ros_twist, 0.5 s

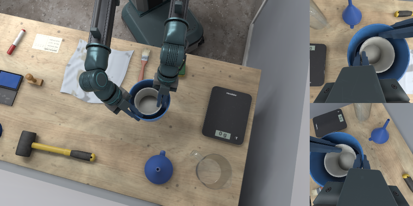R 750 -529 160, 49 26 -83, 33 -94 -10, 7. L 749 -435 145, 27 -35 -90, -63 -77 11, 4. Camera 964 -538 1095, -23 9 -97, 51 86 -4

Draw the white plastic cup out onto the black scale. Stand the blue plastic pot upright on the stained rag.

right_twist: {linear: {x: 0.002, y: 0.007, z: -0.024}, angular: {x: -0.34, y: 0.06, z: 0.00}}
right_gripper: {position: 0.000}
left_twist: {linear: {x: -0.005, y: 0.024, z: 0.031}, angular: {x: -0.35, y: 0.06, z: 0.00}}
left_gripper: {position: 0.000}
